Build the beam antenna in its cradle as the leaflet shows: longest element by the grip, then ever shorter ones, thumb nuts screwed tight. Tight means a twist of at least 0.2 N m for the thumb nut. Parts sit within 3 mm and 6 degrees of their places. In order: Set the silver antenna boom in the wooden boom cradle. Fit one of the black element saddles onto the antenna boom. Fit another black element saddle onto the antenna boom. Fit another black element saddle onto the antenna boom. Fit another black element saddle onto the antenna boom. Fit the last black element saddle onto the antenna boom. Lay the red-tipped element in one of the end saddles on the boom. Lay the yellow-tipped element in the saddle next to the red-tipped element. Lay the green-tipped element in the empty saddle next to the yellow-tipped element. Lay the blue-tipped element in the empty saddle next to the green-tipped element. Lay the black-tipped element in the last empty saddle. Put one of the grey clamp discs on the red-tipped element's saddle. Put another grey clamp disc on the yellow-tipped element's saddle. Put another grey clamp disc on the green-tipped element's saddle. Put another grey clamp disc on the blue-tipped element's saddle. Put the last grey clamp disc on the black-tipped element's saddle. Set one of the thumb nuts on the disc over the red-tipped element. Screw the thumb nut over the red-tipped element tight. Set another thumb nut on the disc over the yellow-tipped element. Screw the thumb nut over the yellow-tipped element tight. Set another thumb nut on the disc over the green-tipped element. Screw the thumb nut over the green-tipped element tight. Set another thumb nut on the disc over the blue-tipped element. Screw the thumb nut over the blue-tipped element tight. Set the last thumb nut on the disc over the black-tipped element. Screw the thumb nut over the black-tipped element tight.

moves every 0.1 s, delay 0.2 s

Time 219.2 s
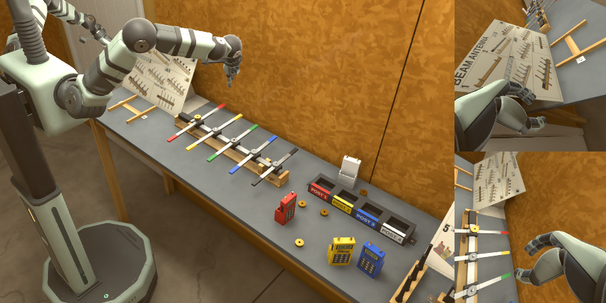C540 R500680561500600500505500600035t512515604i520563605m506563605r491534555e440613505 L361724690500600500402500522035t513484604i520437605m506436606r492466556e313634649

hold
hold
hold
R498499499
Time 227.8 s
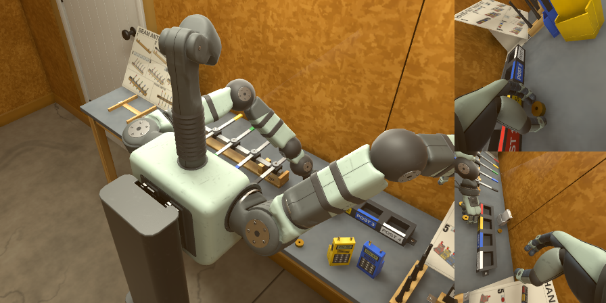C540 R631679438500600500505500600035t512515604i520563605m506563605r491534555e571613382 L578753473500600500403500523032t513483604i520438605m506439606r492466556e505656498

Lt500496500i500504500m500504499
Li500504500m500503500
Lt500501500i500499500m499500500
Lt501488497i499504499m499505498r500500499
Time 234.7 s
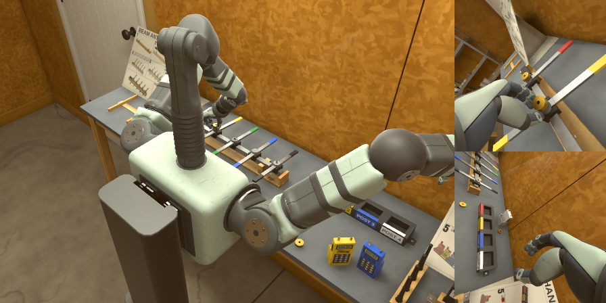C540 R631679438500600500505500600035t512515604i520563605m506563605r491534555e571613382 L484733566505600504554501416019t513476604i520441606m505448605r492466554e474629516

L500501501500550499500i500506499
L500500501500548500500i500507499
L500500501500546499500i500508499
L500500501500547499500i500508499
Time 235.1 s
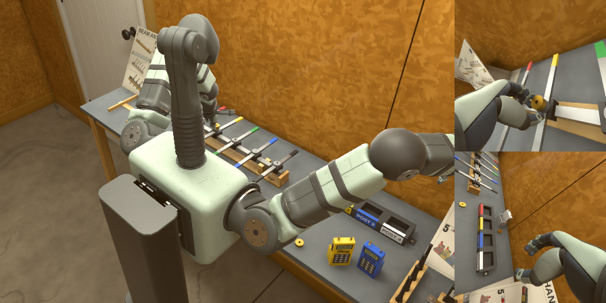C540 R631679439500600500505500600035t512515604i520563605m506563605r491534555e571613383 L484734567506600500482501402021t513477604i520442606m505445605r492466556e457623519

L499500502500549500500t500499500
L499500502499551500500i499507498e470518512
L500500502499553499500t500498500
L500500502500553499500t500497500
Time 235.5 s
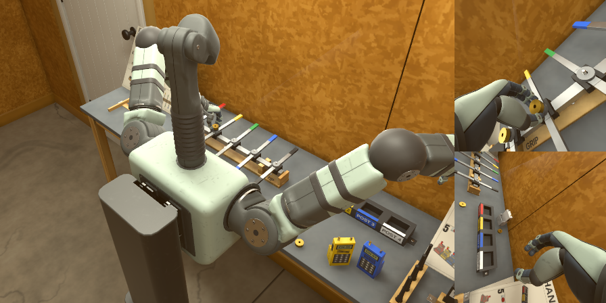C540 R631679438500600500505500600035t512515604i520563605m506563605r491534555e571613382 L485733568504600496426501433021t513478605i521445606m505445605r492466556e440627523

L500500502500553500500i499506498
L500500501500553500500t499495499
L500500500500553500500t499494499
L501500500500553501500
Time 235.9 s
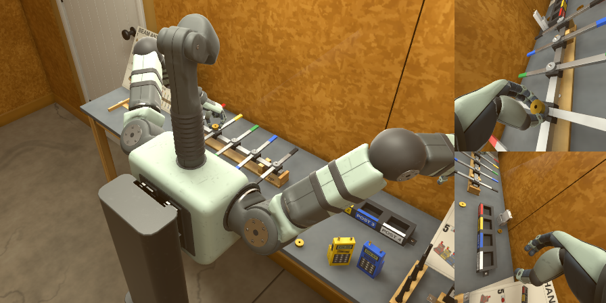C540 R631679438500600500505500600035t512515604i520563605m506563605r491534555e571613382 L486733568501600494400502507021t513479605i520446605m505445605r492466556e440639529

L501500500500553501500t499493499
L500500499500553501500t499493498e518553507
L499500498500552501500t499492498
L499500497500541501500t499497498i498503498m500497500
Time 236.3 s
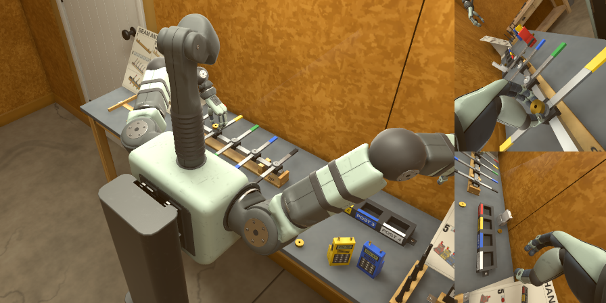C540 R631679439500600500505500600035t512515604i520563605m506563605r491534555e571613382 L487733568496600496437501578020t513477605i521444605m505445605r492466556e447660534

L499500498499523501500t499502499i498499499m500493500
L499499498499510501500t499505499i498496499m500492500
Lt499506499i499495499
Lt500506500i500495500
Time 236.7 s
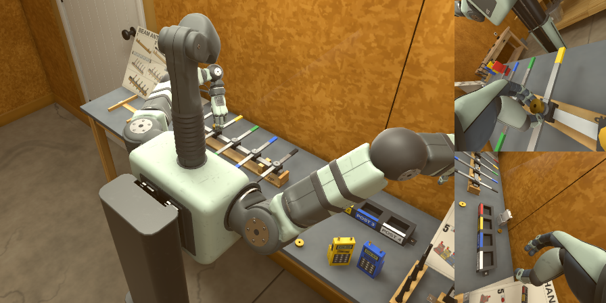C540 R631679438500600500505500600035t512515604i520563605m506563605r491534555e571613382 L487733568495600497474501597026t512479604i519442605m505439605r492466556e454669534

Li501496501
Lt501502501
hold
Li501500500
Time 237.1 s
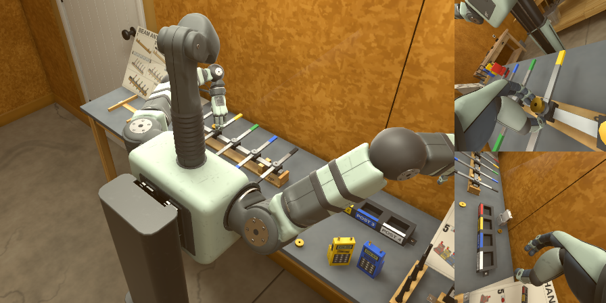C540 R631679438500600500505500600035t512515604i520563605m506563605r491534555e571613382 L487734568494600497474501597036t512485604i519436605m505437605r492466556e454669533

L499499497
hold
hold
L499499498
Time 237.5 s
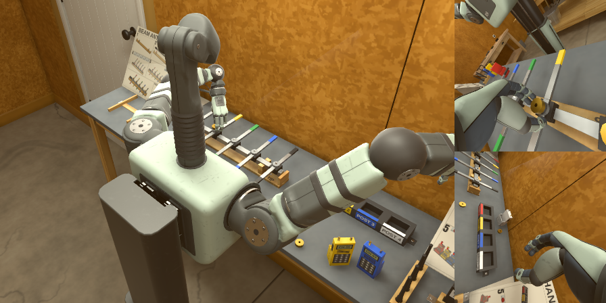C540 R631679438500600500505500600035t512515604i520563605m506563605r491534555e571613382 L487733568494600497474501597036t512485605i520436605m505437605r492466556e454668534

L498499498501494499500
L496500498503479497500
L494499497504467496500
L495498495503459496500
L498498496501452498500
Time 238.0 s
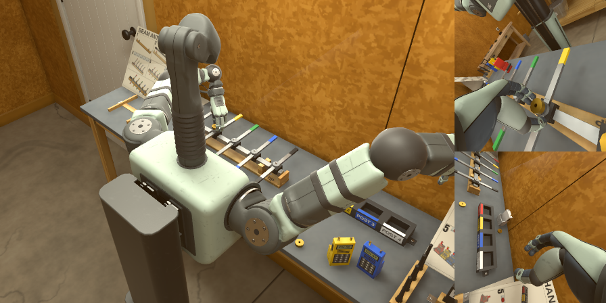C540 R631679439500600500505500600035t512515604i520563605m506563605r491534555e571613382 L486734568497600499454499589036t512485605i520436605m505437605r492466556e448661534

L499498498500447499500
L499499500500446499500
L498499500501446500500
L498499499501446500500
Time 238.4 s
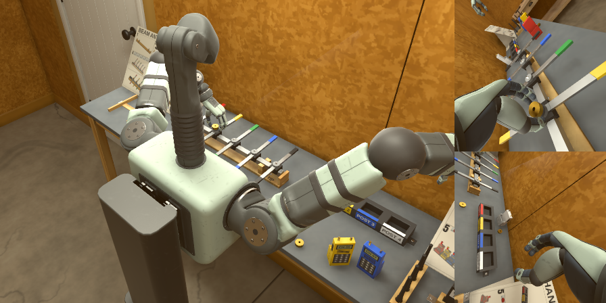C540 R631679438500600500505500600035t512515604i520563605m506563605r491534555e571613382 L486733567500600500403500524036t512485605i520436605m505437605r492466556e448640530

L498499498500447500500
L499500499500447500500
L500500499501448500500
L500499499501451500500
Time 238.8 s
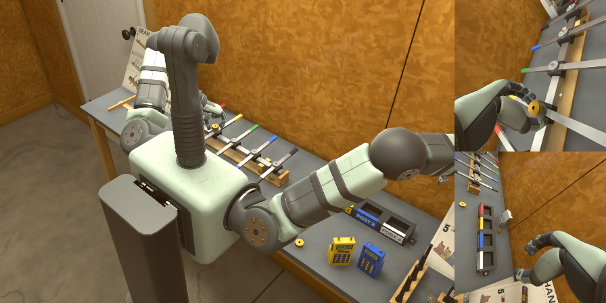C540 R631679438500600500505500600035t512515604i520563605m506563605r491534555e571613383 L485733567500600500417500444036t512485605i520436605m505437605r492466556e451626522

L500499499500451500500
L500499499500451500500
L501500499500451501500
L501500499500449501500
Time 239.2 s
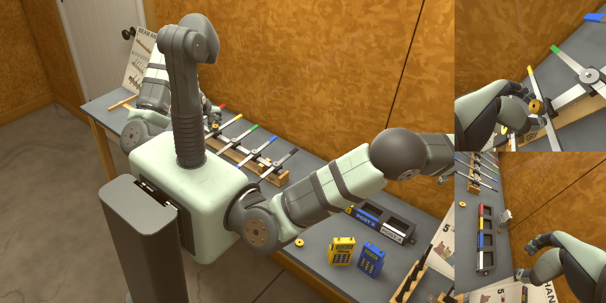C540 R631679438500600500505500600035t512515604i520563605m506563605r491534555e571613383 L485733567501600500469500405036t512485605i520436605m505437605r492466556e466622515

L500500500501447500500
L500500500500446500500e532522493
L500501500500446500500
L501501499500445500500
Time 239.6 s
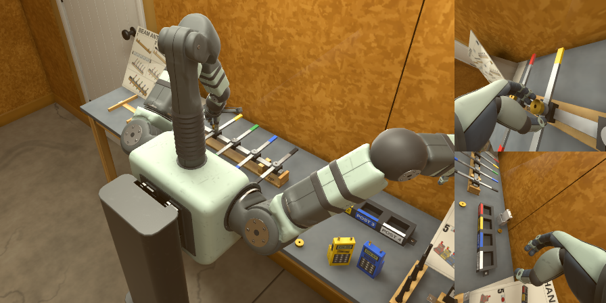C540 R632679438500600500505500600035t512515604i520563605m506563605r491534555e571613383 L485733567500600501545500411036t512485605i520436605m505437605r492466556e481628510

L500501499500446500500
L499501499500447500500
L499501499500447500500t500498500i500502500m500503500
L499500500499446499500t500495500i500505500m500505500
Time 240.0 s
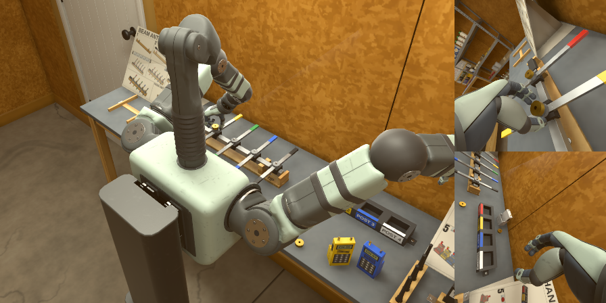C540 R632679438500600500505500600035t512515604i520563605m506563605r491534555e571613382 L485733567500600501596500473036t512485605i520436605m505437605r492466556e487641514

L500500499499452499500t500495500m500505500
L500500499500473500500t500495500i500505500m500505500
L499500498500492500500t500496500i500505500m500505500
L498499498t500496500i500505500
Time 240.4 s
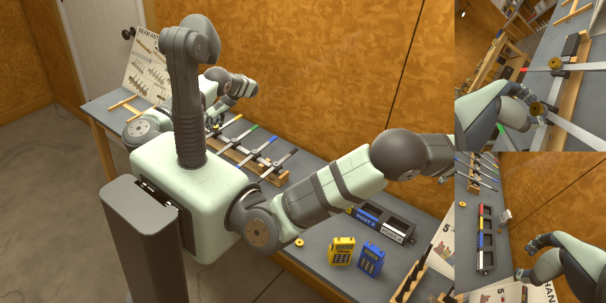C540 R631679438500600500505500600035t512515604i520563605m506563605r491534555e571613382 L486733567500600501589500546027t513481605i520441605m505441605r492466556e489659517

Lt500493498i499503499m500504498
L498499499500505499500t501484495i499506498m500507497r500500497
L497500500499525499500t501483495i499507498m500507497
L497500500499544500500i499508498
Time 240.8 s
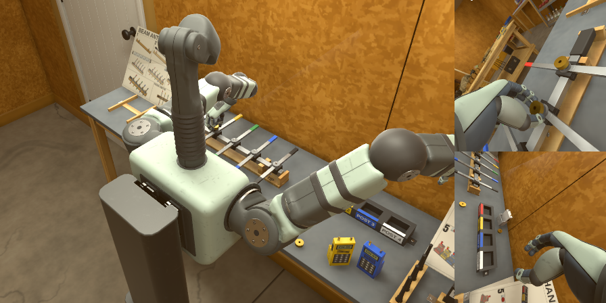C540 R631679438500600500505500600035t512515604i520563605m506563605r491534555e571613382 L486733567500600501589500546020t513477604i520444605m505446605r492466555e489659517

L497499499500552500500r500500498e495456492
L498500499500553500500r500500498
L498500500500552499500t501484495r500500498
L498500500500553499500
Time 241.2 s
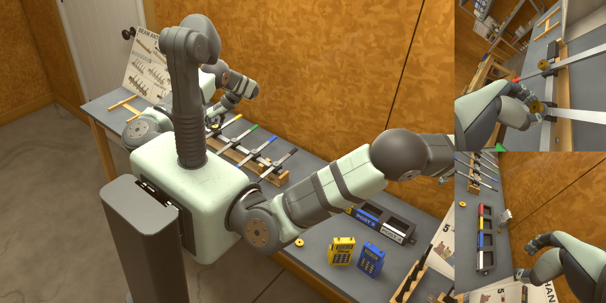C540 R632679438500600500505500600035t512515604i520563605m506563605r491534555e571613382 L485734567500600500597500474019t513477604i520445605m505447604r492466552e486640514

L498500500500553499500r500500498
L498500500500553500500t500486496i499507498
L499500500500553500500t500487496r500499498
L499500499500552499500m500505498r500499498e473485506
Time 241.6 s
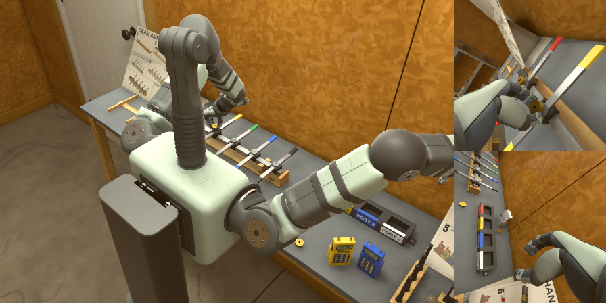C540 R631679438500600500505500600035t512515604i520563605m506563605r491534555e571613382 L485734567500600499556499417018t513476604i520444605m505446605r492466550e479627511

L499500499500550499500t500488497
L498501500500549499500r500499499
L499501500499549499500
L499500500499550499500
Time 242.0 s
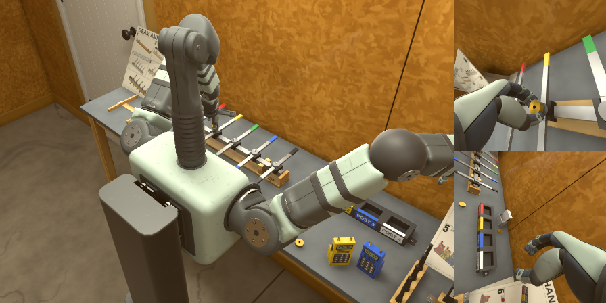C540 R631679438500600500505500600035t512515604i520563605m506563605r491534555e571613382 L485734567500600500481500402019t513476604i520444605m505446605r492465548e464622516

L499501500500551499500
L499501500501553499500
L499500500500554500500
L500500500500554500500
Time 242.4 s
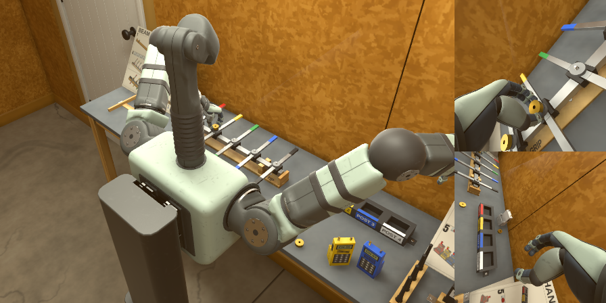C540 R631679438500600500505500600035t512515604i520563605m506563605r491534555e571613382 L485734567501600500413501451019t512476604i520444605m505446605r492464547e450628523

L500500499500553499500
L500500499500553499500
L500500498500552499500
L500500498500549500500
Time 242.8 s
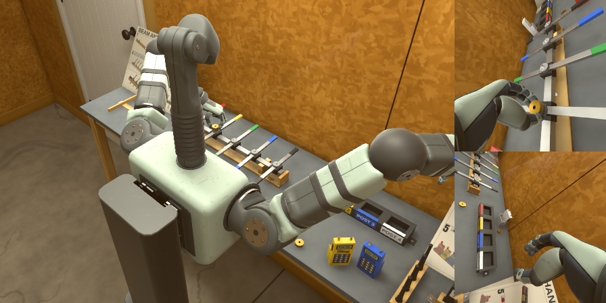C540 R631679438500600500505500600035t512515604i520563605m506563605r491534555e571613382 L485734567501600500405501531019t513477604i520445605m505446604r492464547e448642530

L499501499501548500500i499506498m500504499r500499499e498551508
L499500499501548500500e505543505
L498500498500539500500t500494498i499504499m500502499
L499500498499524500500t499500500i500501500m500501500r500501501
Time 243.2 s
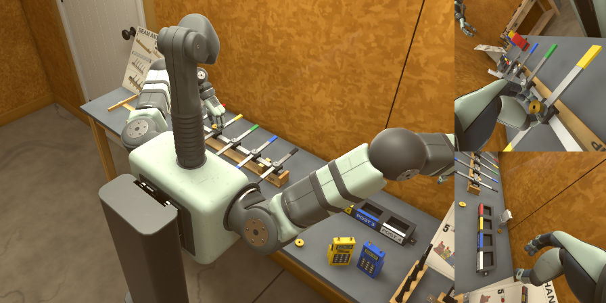C540 R631679438500600500505500600035t512515604i520563605m506563605r491534555e571613382 L485734568501600501445500583019t513476604i520444605m505446605r492464547e448662534

L499500498499512500500t500501500m500500499r500501501
Lt500501500i501500500
Lt500501500i500499500m500499500
Lt500501500m500499500
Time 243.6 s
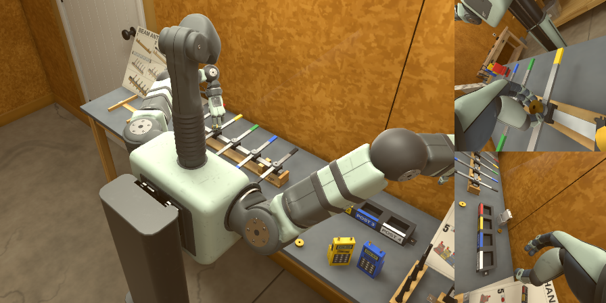C540 R631679438500600500505500600035t512515604i520563605m506563605r491534555e571613382 L485734567501600499475501597021t512478604i520443605m505445605r492464547e451667534

Lt500505500i499496500m500496500
Lt500507500i500494500m500492500r500501503
L500499498501499501500m500491500r500502505
L500499498501495501500m500495500r500502505
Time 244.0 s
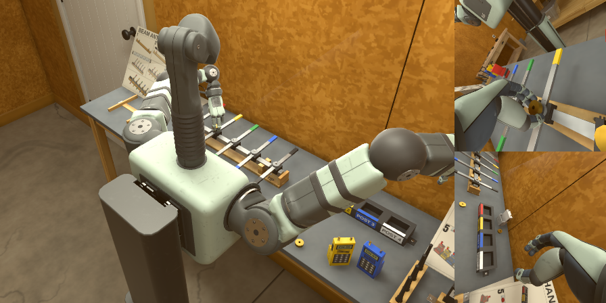C540 R631679438500600500505500600035t512515604i520563605m506563605r491534555e571613382 L485734567501600499474501597030t512482604i520439605m505440605r492465548e451667534

L500499498501478501500i500499500m500499500r500501505
L500499498501461500500
L499499498500453500500
L499498498499451499500
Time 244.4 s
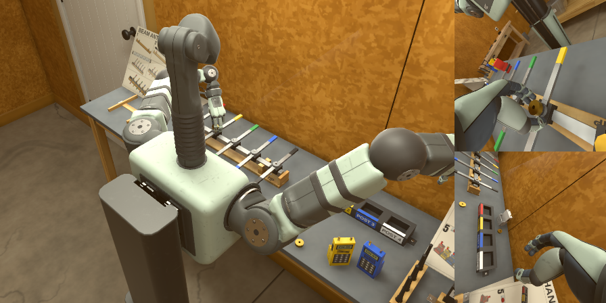C540 R631679439500600500505500600035t512515604i520563605m506563605r491534555e571613382 L486734567499600501445499583037t512485604i520436605m505436605r492467554e448660534

L500498499500450499500
L499499500501449500500e503456486
L498499499501447501500
L498499498501447500500
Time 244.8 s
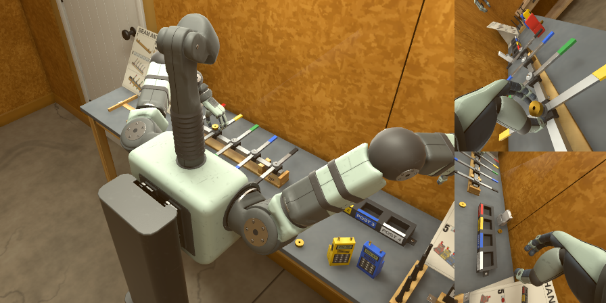C540 R631679438500600500505500600035t512515604i520563605m506563605r491534555e571613382 L486734567500600500402500521037t512485604i520436605m505436605r492466555e449640529

L498500499501447500500
L498500499501448501500
L500499499501448501500
L501499499501450500500
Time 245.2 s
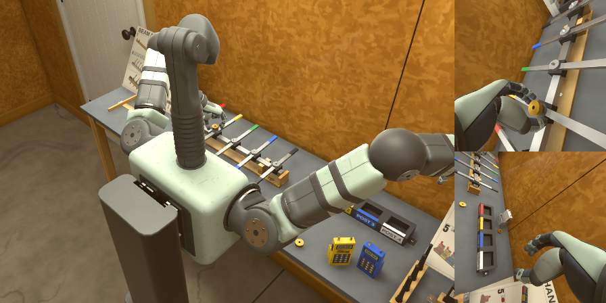C540 R631679438500600500505500600035t512515604i520563605m506563605r491534555e571613382 L485734567499600499413499451037t512485604i520436605m505436605r492466555e453627522

L501500498501450500500
L500499499501451500500
L500499499501451500500
L501500499500449500500
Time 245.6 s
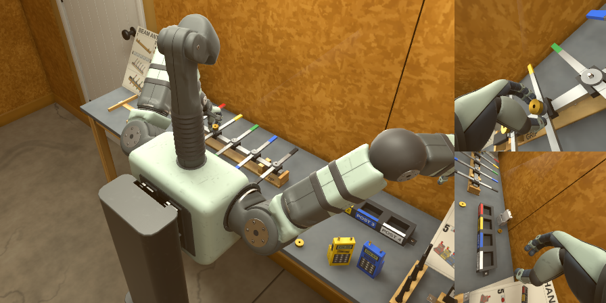C540 R631679438500600500505500600035t512515604i520563605m506563605r491534555e571613383 L485734567499600500472500404037t512485604i520436605m505436605r492466555e468622514

L501501500500447500500
L501501500501447501500
L501501499500447501500
L501501499500446500500
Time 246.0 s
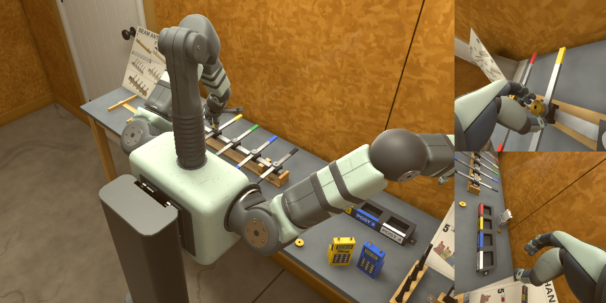C540 R631679438500600500505500600035t512515604i520563605m506563605r491534555e571613382 L485733567499600501556501417037t512485604i520436605m505436605r492466555e482629510

L500501500500447500500
L499501499500447500500
L498501499501447500500t500497500i500503500m500502500
L499500499501447500500t500495500i500505500m500505500
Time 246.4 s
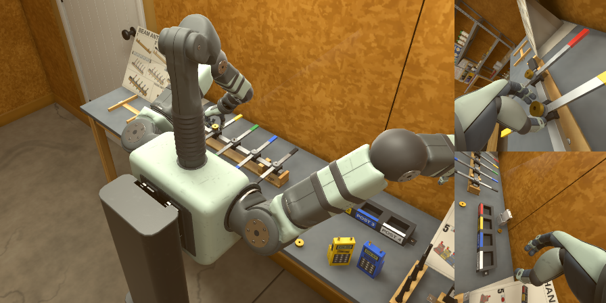C540 R632679438500600500505500600035t512515604i520563605m506563605r491534555e571613382 L485733567499600500597501475037t512485604i520436605m505436605r492466555e487643514

L500500499500456499500m500508500
L501500499499478499500t500495500i500505500m500504500
L499499498499494500500t500496500i500505500m500504500
Lt500496500m500503500
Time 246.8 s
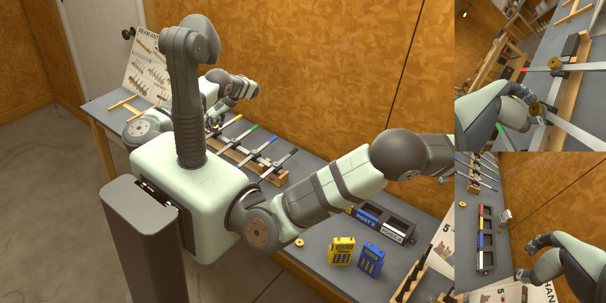C540 R632679438500600500505500600035t512515604i520563605m506563605r491534555e571613382 L486734567499600501590500544027t512481604i520441605m505442605r492466555e489660517

Lt500498500i500501500m500501500
L498500499500510499500t501485496i499507498m500505498r500500499
L496500500500531499500t503475491i498512496m500510496r500500497
L496499500500549499500t503475491i498512496m500510496e493453495
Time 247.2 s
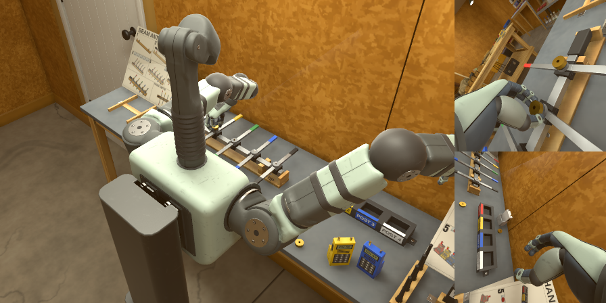C540 R631679438500600500505500600035t512515604i520563605m506563605r491534555e571613382 L486734567500600500592500540021t513478604i520444605m505444605r492466555e489659517

L497499499500556500500t502479493m500509497e490450491
L498499499500558500500r500500498
L498499500500557500500t501481494i499511497m499507498r500500498
L498499500500557499500t501484495i499509498m499506498r500500498
